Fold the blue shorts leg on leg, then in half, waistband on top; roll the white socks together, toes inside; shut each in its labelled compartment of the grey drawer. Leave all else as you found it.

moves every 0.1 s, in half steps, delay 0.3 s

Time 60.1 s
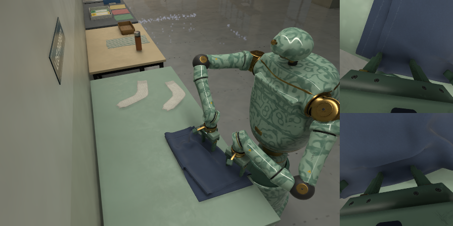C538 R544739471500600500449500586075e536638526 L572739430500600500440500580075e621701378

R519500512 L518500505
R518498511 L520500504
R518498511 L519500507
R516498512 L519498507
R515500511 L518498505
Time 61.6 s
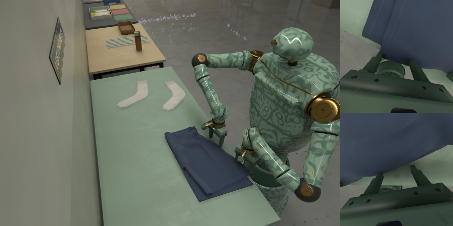C538 R556739479500600500449500586075e535638531 L585739434500600500440500580075e625701375

R497442500500500503500 L505446482500504500500e474442465
R492440500498500504500 L504448472500508500500e485438460
R484440501498500504500 L502448460500510497500e501444459
R477442502498500504500 L501452448500510497500
R473444500498500504500 L502458439500508500500
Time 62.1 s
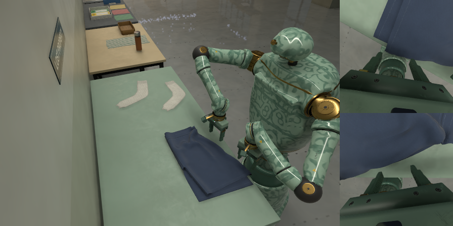C538 R555725479498600499449500586075e536629534 L585726430499600500442500582075e619689368

R467450500498500504500 L501464432500508500500
R463456501498500504500 L500470425500508500500
R462460499 L500478422499508499500e560476471
R465466500497500503500 L500484425499508499500e556482479
R479482500 L501492453
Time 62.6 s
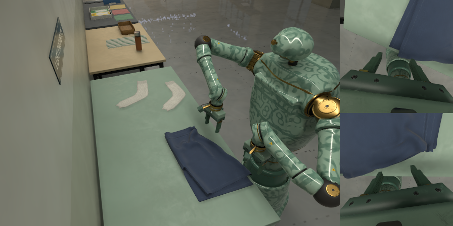C538 R548710479494600497449500586075e539618541 L586715414500600500450499586075e626676357

R493494501
L500500500
hold
hold
hold
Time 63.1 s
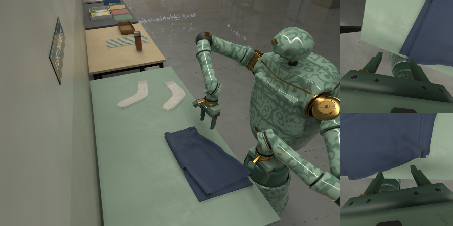C538 R542704479493600495449500586075e541615545 L586712401500600500453500588075e637672352

hold
R503502500 L500500503
hold
hold
hold
R479504524501494501492 L492500521
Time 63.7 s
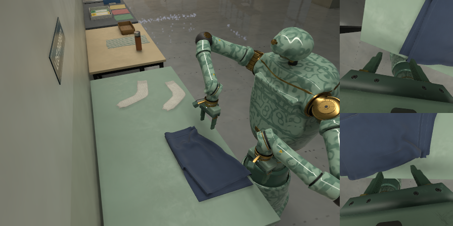C538 R542705479493600495449500586075e541615545 L586712402500600500453500588075e637672352

R458508549500488503483 L484504542
R450514558499486501500 L479506551
R452520557499484501491 L479510551500500500497
R456524553499484501500e504532561 L481516547
R458528552499484501490e504536555 L481520544
R459532547498484504500e505530541 L482522546
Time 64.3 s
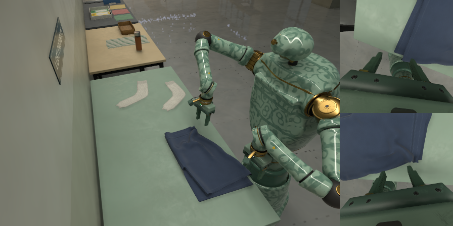C538 R534707487492600495442500582058e541617553 L582713409500600500453500588075e629674355

R465536539498482504490 L482526543
R471538531500482503500 L485530540e478536533
R479540524500482503491 L487532536501500501497
R486542518497484503500 L490534531
R492544510497486503492 L492536526
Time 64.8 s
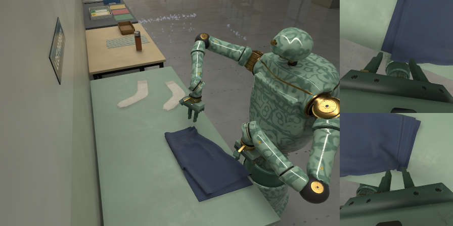C538 R523715501492599491430500571029e542625566 L577719422501600500453501588072e617680363

R496546504499492501500 L493540522
R500550500500496500496 L496546520
R500554500 L496552517e518544529
R503550500 L497550511e520544528
R503530500 L498530507e513526515
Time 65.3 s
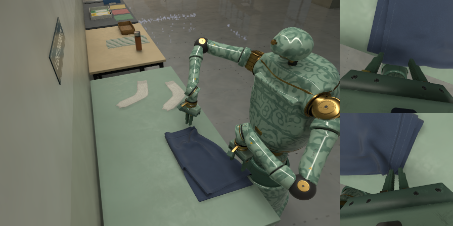C538 R519726505491599489421500561012e541632568 L574728429500600500453500588069e614689371

hold
hold
hold
hold
R500500500 L501502499
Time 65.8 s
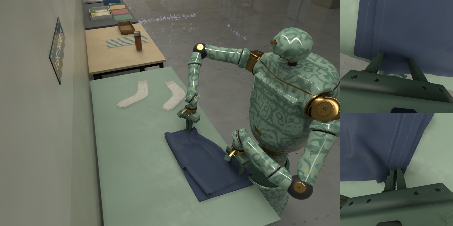C538 R519738505492599489420500560006e539638565 L573739433500600500453500588069e617697376

R500502500
R501504501 L500502500
L500504500
R500502500 L501504501
R500502500 L501502501
